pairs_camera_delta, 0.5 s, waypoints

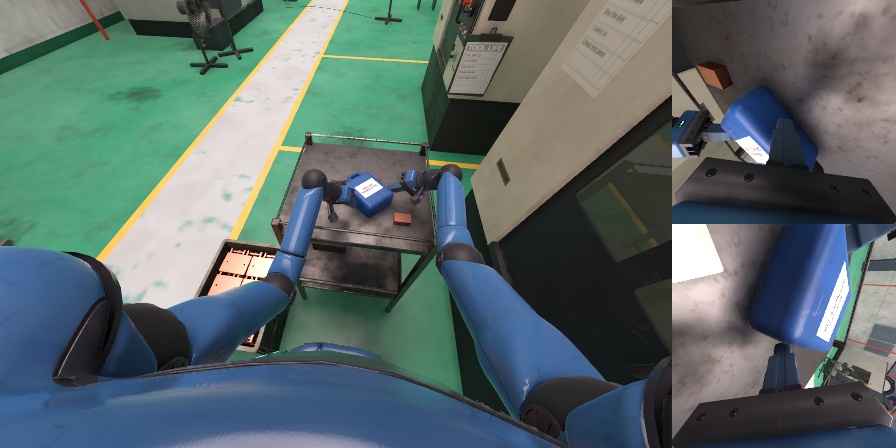R 212 -138 878, -67 6 74, -68 -46 -58, 0. L 63 -76 829, 56 21 80, -82 -2 58, 0. Camera 1529, 0 -57 -82

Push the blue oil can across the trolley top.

R: position x=-70 y=+22 z=-12 rotation rx=+0.6 ry=-14.4 rz=+2.0 | L: position x=-26 y=+50 z=-24 rotation rx=-4.0 ry=+5.6 rz=+8.6
